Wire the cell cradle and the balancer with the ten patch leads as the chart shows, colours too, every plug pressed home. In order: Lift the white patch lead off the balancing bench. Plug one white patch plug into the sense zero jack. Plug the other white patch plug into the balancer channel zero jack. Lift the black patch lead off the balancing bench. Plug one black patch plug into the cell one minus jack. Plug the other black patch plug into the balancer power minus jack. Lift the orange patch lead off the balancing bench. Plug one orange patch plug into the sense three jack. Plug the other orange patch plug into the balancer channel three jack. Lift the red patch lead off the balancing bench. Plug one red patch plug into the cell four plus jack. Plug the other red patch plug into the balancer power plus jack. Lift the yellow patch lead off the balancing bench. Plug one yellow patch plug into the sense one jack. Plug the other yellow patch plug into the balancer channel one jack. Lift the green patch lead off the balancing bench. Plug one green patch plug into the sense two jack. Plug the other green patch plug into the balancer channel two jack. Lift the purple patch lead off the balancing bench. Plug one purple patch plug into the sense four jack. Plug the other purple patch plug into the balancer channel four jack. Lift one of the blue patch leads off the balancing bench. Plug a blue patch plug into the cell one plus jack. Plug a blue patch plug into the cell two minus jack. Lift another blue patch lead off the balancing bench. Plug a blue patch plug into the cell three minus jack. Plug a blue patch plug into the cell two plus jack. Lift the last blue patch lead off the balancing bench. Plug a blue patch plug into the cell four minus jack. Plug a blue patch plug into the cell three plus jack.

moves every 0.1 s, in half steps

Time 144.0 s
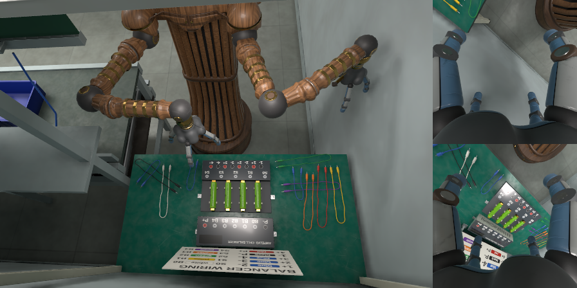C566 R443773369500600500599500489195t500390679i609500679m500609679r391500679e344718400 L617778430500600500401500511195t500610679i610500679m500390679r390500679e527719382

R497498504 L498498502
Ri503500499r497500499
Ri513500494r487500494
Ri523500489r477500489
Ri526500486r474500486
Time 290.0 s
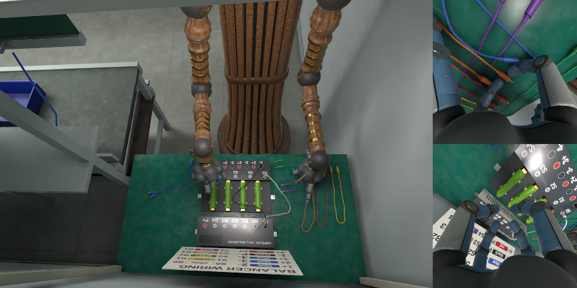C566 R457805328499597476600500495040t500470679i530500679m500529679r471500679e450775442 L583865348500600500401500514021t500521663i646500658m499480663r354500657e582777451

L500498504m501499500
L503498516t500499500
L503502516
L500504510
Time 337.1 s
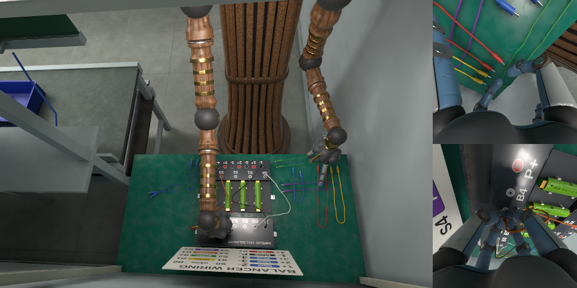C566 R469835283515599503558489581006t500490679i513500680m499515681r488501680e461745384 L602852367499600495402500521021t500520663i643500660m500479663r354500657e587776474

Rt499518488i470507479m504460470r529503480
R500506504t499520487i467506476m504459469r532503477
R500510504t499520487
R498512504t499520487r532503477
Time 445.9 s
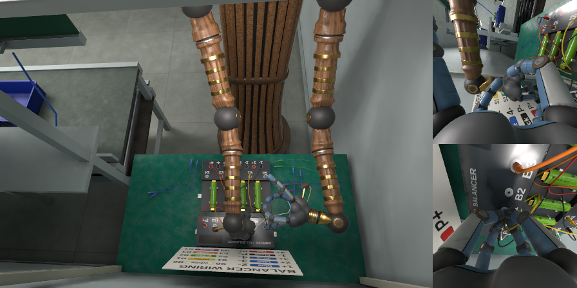C566 R494834282514599506558486580005t500489679i510498681m501514679r485501681e483737379 L517783299407519532537553576020t500520662i645500657m500480663r354500657e577746379

Rt500516490i472502481m499475484r528499482
Rt500517489i469502479m499473482r530499480
hold
R500500506t500520487i466502475m499470479r533499477
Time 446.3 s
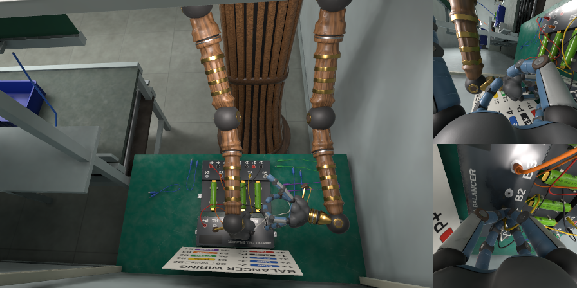C566 R494835282515599506558486580005t500489679i510498681m501513679r485501681e483737379 L517783299407519532537553576020t500520662i645500657m500480663r354500657e577746379

R500506506t500522485i463502472m499467476r536499474
R500510506498500502500t500523485i462502471m499466476r537499473
R500514506496500502500
R500518506496500502500
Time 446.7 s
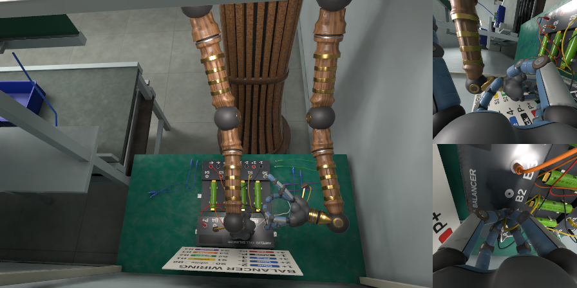C566 R494836282514599505558488581005t500489678i510498681m501513679r486501680e483738380 L517783299407519532537553576020t500520662i645500657m500480663r354500657e577746379

R498518506
hold
hold
hold
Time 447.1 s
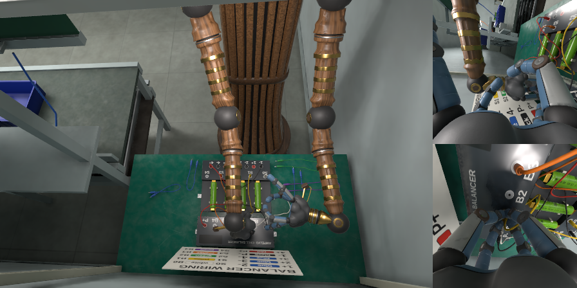C566 R494837282513599504558489581005t500489678i510499681m501513679r486502680e483738380 L517783299407519532537553576020t500520662i645500657m500480663r354500657e577746379

Rt500522486i463501472r536498474 L495514512500498492500
Rt500513490i474501480m499477483r526498481 L491530526499494484500
R500504506t500497497i500501495m499497494r505498493 L490546539501490478500
R500500506t500485501i518501501m499511499r489498498 L492556546501488472500
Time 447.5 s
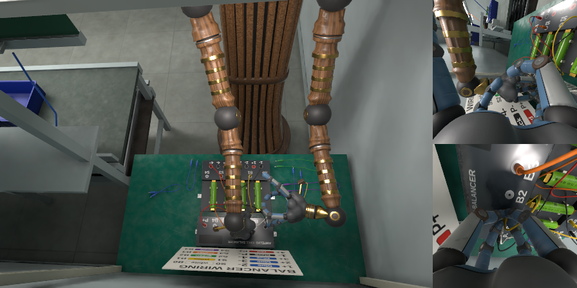C566 R494837282513599504558489581006t500488677i511498679m501514678r485501679e483738380 L516790303409529528540549578020t500520662i646500657m500480663r354500657e576754388

R498494504t500484501i518503499m499514501r487499499 L494562552501488470500
R498484504t500494502i509502500m498507503r494499501 L499562556501488468500
R500478506t500497501i504501499m499506502r495500501 L505560556501486468500
R500470504t500497501i504500500m500504501r496500501 L509560556499486468500
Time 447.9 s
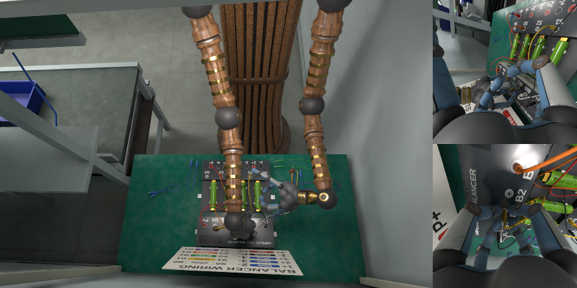C566 R494835282513599504558489581029t500476679i524500679m500524679r476500678e484740382 L516805314416552519542538582020t500520662i646500657m500480663r354500657e576765406

R498458504t500494500i505500500m500506499r494500500 L513558555499488468500
R498448502m500504500 L517556557501488468500
R500436502 L521552557501488468500
R500422502 L525550559501486468500
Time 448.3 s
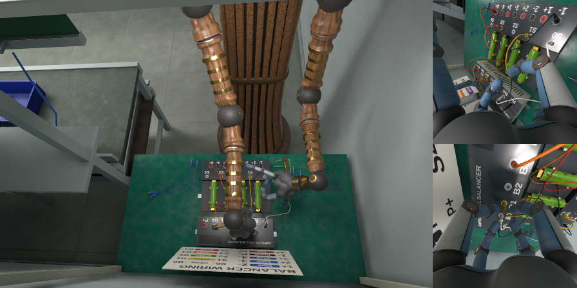C566 R494823282513599504558489581039t500470679i529500679m500529679r470500678e486742384 L521819326430571511542528586020t500520662i646500657m500480663r354500657e577772423

R498412502e516488495 L529546561501486468500
R500410502 L533542563501488468500
R500424502 L537538562501488468500
R498446502 L537536564503488468500
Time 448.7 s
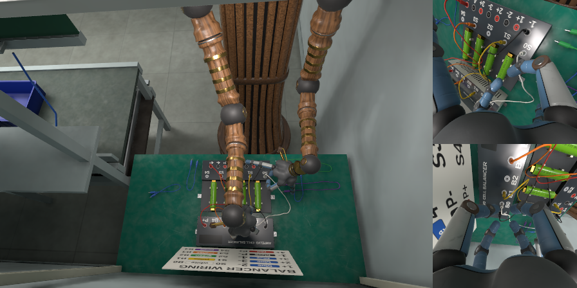C566 R494805282513599503558490581040t500470679i529500679m500530679r470500678e489741385 L529829340449586504538518591020t500520662i646500657m500480663r354500657e579776440

R498472502 L539532566503488468500
L543528568500488466500
R500500502500500500500 L545524570500488466500
R500498502 L545518572501486468500
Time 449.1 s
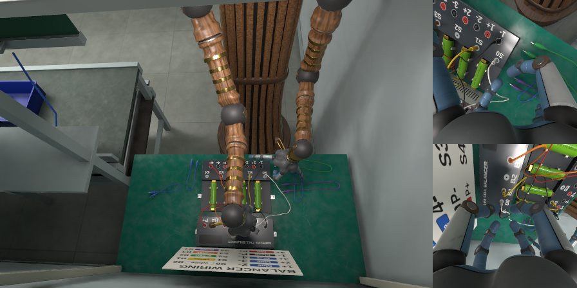C566 R494802282513599504558489581040t500470679i529500679m500530679r470500678e489740384 L540836354472596501532508594020t500520662i646500657m500480663r354500657e582777456

L547514574501486468500
L547514574503488468500
L541532564503490472500
L530550551501492478500
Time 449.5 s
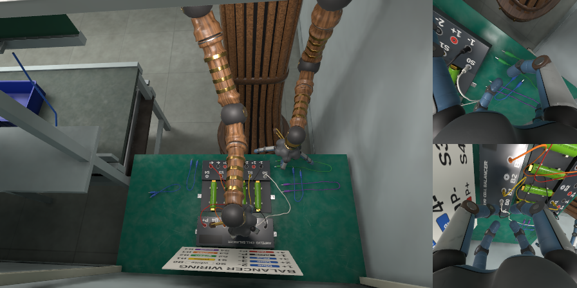C566 R494801282513599504558489581040t500470679i529500679m500530679r470500678e489740384 L551841370495600499524502597020t500520662i646500657m500480663r354500657e585776470

L515556529501496488500
L504550510
L500528502500500498500
hold
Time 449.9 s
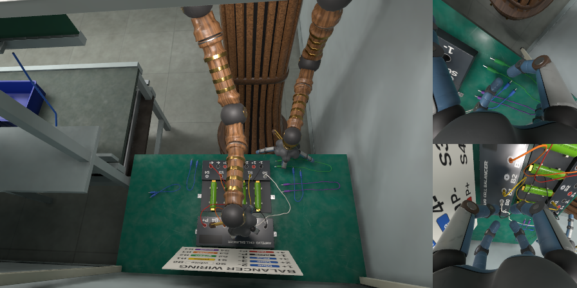C566 R494802282513599504558489581040t500470679i529500679m500530679r470500678e489740384 L554851373500600500522500598020t500520662i646500657m500480663r354500657e586776472

hold
hold
L482512501500502500500
L464528498500504500500
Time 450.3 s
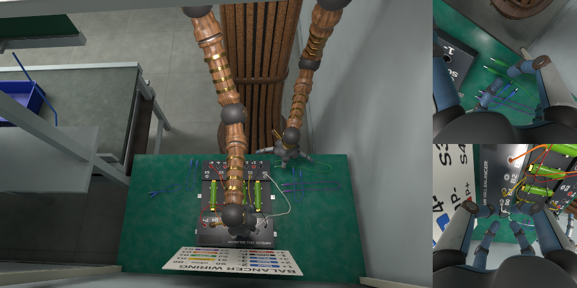C566 R494801282513599504558489581040t500470679i529500679m500530679r470500678e489740384 L552852373500600500522500597020t500520662i646500657m500480663r354500657e586776472

L456534496
L452536498500504502500
L458534500
L466526500498502502500
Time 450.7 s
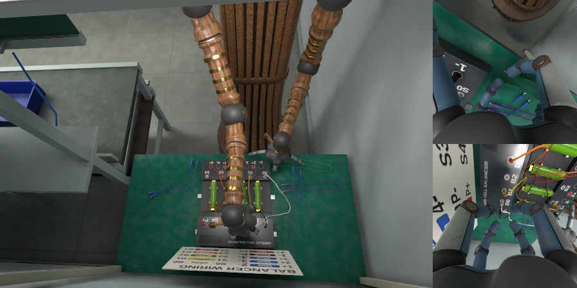C566 R494802282513599504558489581040t500470679i529500679m500530679r470500678e489740384 L542861372500600501525499597020t500520662i646500657m500480663r354500657e584777467

L480520501
L496518502
L510510504
L522504505
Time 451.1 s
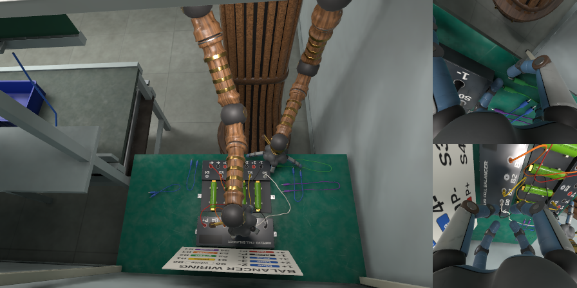C566 R494802282513599504558489581040t500470679i529500679m500530679r470500678e489740384 L541865372500600500525500597020t500520662i646500657m500480663r354500657e584777466

L528502505
L528500505
L528498503
L528500503
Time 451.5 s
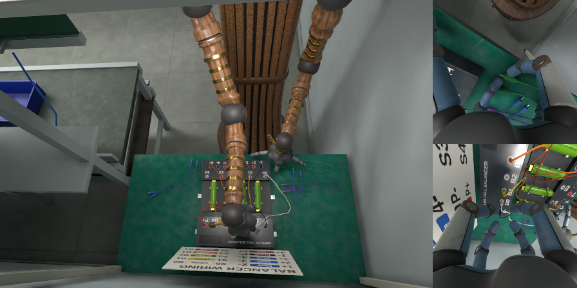C566 R494802282513599504558489581040t500470679i529500679m500530679r470500678e489740384 L547865373499600500526500597020t500520662i646500657m500480663r354500657e585776469

L518500503
Lm499499501
L496500502
L488500501
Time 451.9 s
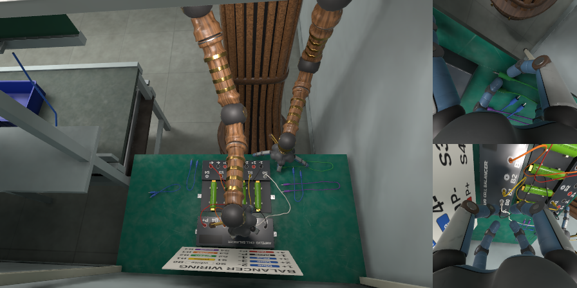C566 R494802282513599504558489581040t500470679i529500679m500530679r470500678e489740384 L549865373499600500526501597020t500520662i646500657m500480663r354500657e585776470

L486502501
L490504500
hold
hold
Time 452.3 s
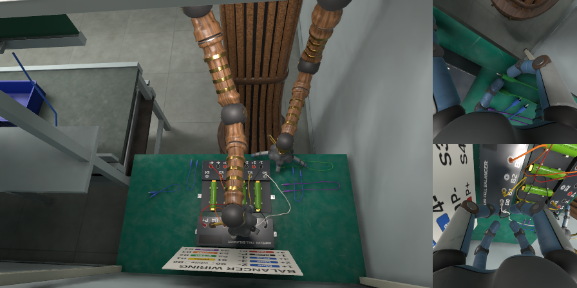C566 R494802282513599504558489581040t500470679i529500679m500530679r470500678e489740384 L547865372500600500525500597020t500520662i646500657m498481662r354500657e585776469

Lt500501501m502498501
hold
hold
Lt500496501m501504501
hold
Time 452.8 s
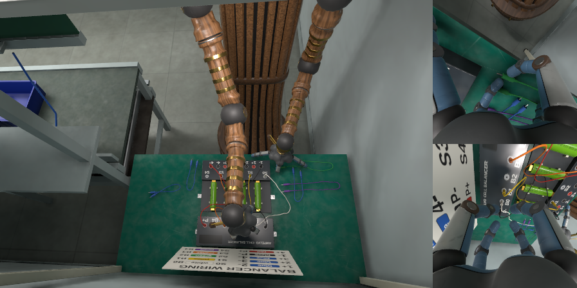C566 R494802282513599504558489581040t500470679i529500679m500530679r470500678e489740384 L547865372499600500525500597019t500519662i646500657m499481662r354500657e585777469

Lt500496501
Lt500495500m501505500
Lt500495500m501505500
Lt500500501m501505500
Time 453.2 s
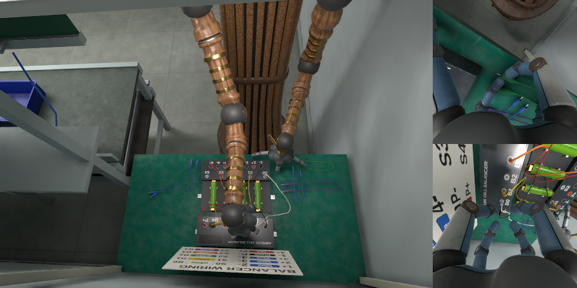C566 R494802282513599504558489581040t500470679i529500679m500530679r470500678e489740384 L547865372499600500525500597009t500514663i646500657m500485663r354500657e585777469

Lt500496497i498500502m501507496r502500502
Lt500491493i496500504m500513490r507500506
Lt500486490i493500506m500519484r508500506
Li492500506r508500506
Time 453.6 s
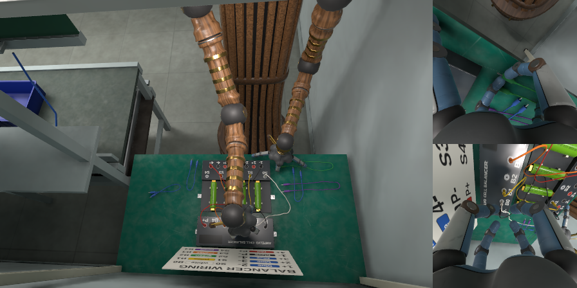C566 R494802282513599504558489581040t500470679i529500679m500530679r470500678e489740384 L547865372500600500525500597005t500512662i642500661m500487662r357500660e585777469

L498498504i492500506r508500506
L498492502i492500506r508500506
L498486502i492500505r508500506
L500484502i492500505r508500506
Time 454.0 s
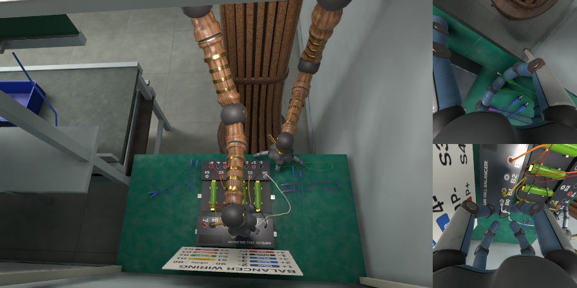C566 R494802282513599504558489581040t500470679i529500679m500530679r470500678e489740384 L547863373500600500525500597005t500512662i633500667m501487662r364500665e585776469

L500482502i492500505r508500505
L500476500i492500505r508500505
L498470502i492500505r508500505
L498464502i491500504r508500505
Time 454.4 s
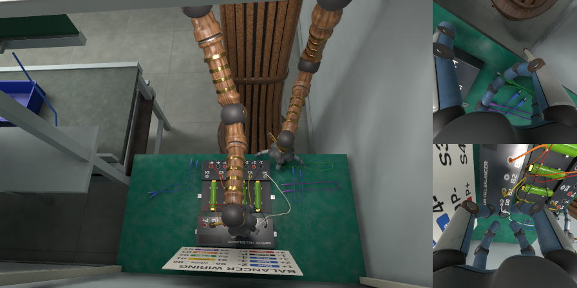C566 R494802282513599504558489581040t500470679i529500679m500530679r470500678e489740384 L547858373499600500525501597005t500512662i623500673m501487662r374500671e585776470

L500466502i492500504r509500504
Lr508500504
hold
hold
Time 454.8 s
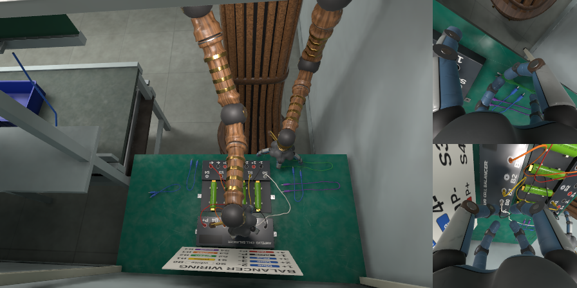C566 R494802282513599504558489581040t500470679i529500679m500530679r470500678e489740384 L547854373499600500525500597005t500512662i616500677m501487662r383500676e585776470

L498498500
hold
hold
hold
L500500500
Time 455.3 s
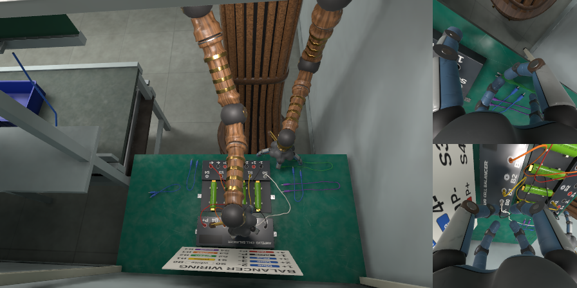C566 R494802282513599504558489581040t500470679i529500679m500530679r470500678e489740384 L547854372499600500525500597005t500512662i616500677m501487662r384500677e585776470

hold
hold
hold
L500486498498492502500
R500498506500502500500t500497500i504500500m500503500r497500500 L502474492496484504500
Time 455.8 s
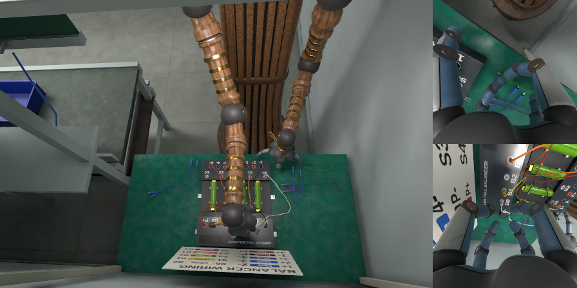C566 R494802282513599504558489581040t500470679i529500679m500530679r470500678e489740384 L547853372499600499523501597005t500512662i616500677m501487662r384500677e585776470

R503500520498508498500t500491500i509500500m500509500r491500500 L503462488494476506500
R506502536498514494500t500491500i510500500m500510500r491500500 L503454484492468508500
R510504554498522490500 L503448480490466510500
R515506565495528488500t500497500e515550567 L503448478491466512500
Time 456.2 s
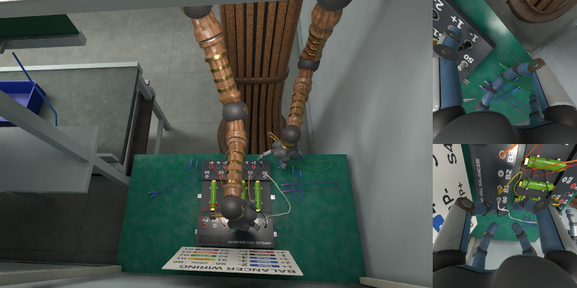C566 R496802289517599500566488574058t500461679i538500678m500539679r462500678e491747392 L548844368493600493500507600005t500512662i616500677m501487662r384500677e585776472

R515510571495530488500e513554577 L505450474491468514500
R517510573497530488500e506552580 L505452472489468517500
R517510573497532488500e498550582 L505452468489468517500
R517508573497532486500e490548587 L504452466491470518500
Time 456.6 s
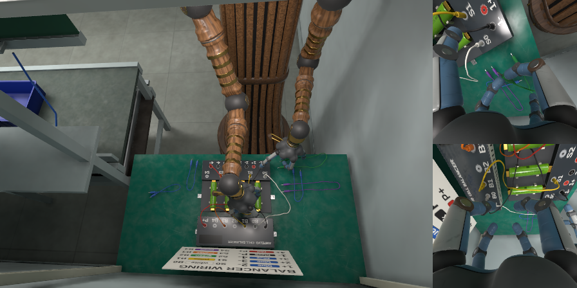C566 R501804304525597491581485557060t500460679i540500679m500540679r461500678e492760412 L549832360484597482474513596005t500512662i616500677m501487662r384500677e584776474

R515510575497530486500e480546589 L506454462491470518500
R515510575495530486500e468544592 L506454462489470519500
R517510575495532486500 L506454464489472521500
R517508573497532486500 L506454464491472522500
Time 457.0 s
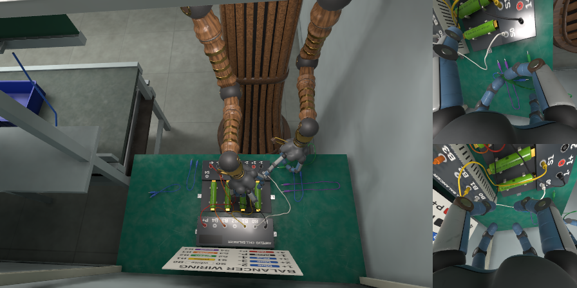C566 R505806320530593480591478536060t500460679i540500679m500540679r461500678e485771434 L550822351475592471450514586005t500512662i616500677m501487662r384500677e583776473

R515508571497530486500 L506456464493474522500
R515510567497528488500 L506458464493474522500
R515510565497528488500 L506458464493474524500
R515508567495528486500 L506456462493476524500
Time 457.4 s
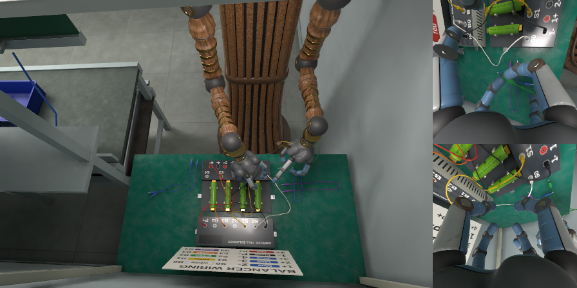C566 R508808335532590470595472515060t500460679i540500679m500540679r461500678e463777453 L551812342466585460432506573005t500512662i616500677m501487662r384500677e582776471

R515506561495524486500 L506454464493476524500
R512506549498518490500 L506454464493476526500
R507506530500510494500 L506456462495476528500
R505502512 L508456462495476528500
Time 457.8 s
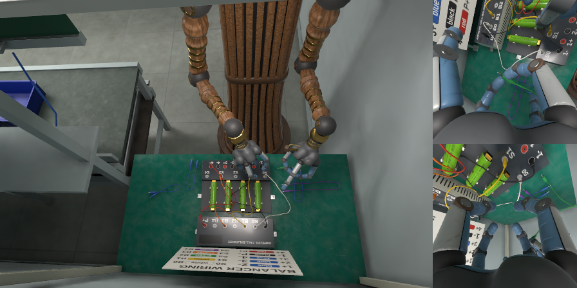C566 R511809345532587462594466501060t500460679i540500679m500540679r461500678e446776462 L552802333458576450419493558005t500512662i616500677m501487662r384500677e581776468

L510454461495476530500
L508454462497478530500
L506454462497480530500
L506454464497480532500
